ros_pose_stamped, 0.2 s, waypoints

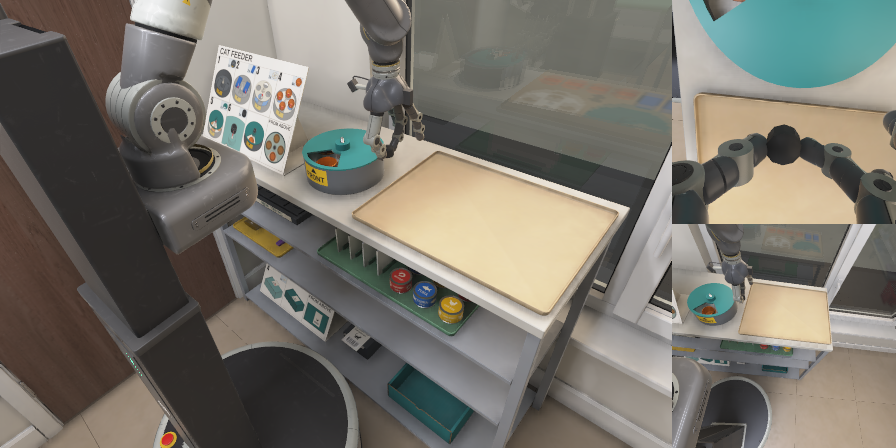R 524 -105 136, 0 -1 -100, 100 1 0, 25, tips 0 -26 175, 30 95 176, 0 22 177, -30 95 176. Base. Camera -212 -649 649, 54 56 -63, 66 -75 -9
pose: {position: {x: 0.5237, y: -0.1045, z: 0.1364}, orientation: {x: 0.703, y: 0.711, z: -0.001, w: 0.002}}
gripper: {position: 0.0246}
thumb: {thumb_x: 0.0000, thumb_y: -0.0257, thumb_z: 0.1746}
index: {index_x: 0.0303, index_y: 0.0949, index_z: 0.1763}
middle: {middle_x: 0.0000, middle_y: 0.0222, middle_z: 0.1767}
ring: {ring_x: -0.0303, ring_y: 0.0952, ring_z: 0.1758}
base: {forward: 0.0000, left: 0.0000, turn_left: 0.000}

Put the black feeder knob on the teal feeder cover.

pose: {position: {x: 0.5269, y: -0.0569, z: 0.1463}, orientation: {x: 0.591, y: 0.806, z: -0.001, w: 0.001}}
gripper: {position: 0.0100}
thumb: {thumb_x: 0.0000, thumb_y: 0.0013, thumb_z: 0.1630}
index: {index_x: 0.0303, index_y: 0.0948, index_z: 0.1764}
middle: {middle_x: 0.0000, middle_y: -0.0188, middle_z: 0.1547}
ring: {ring_x: -0.0303, ring_y: 0.0948, ring_z: 0.1760}
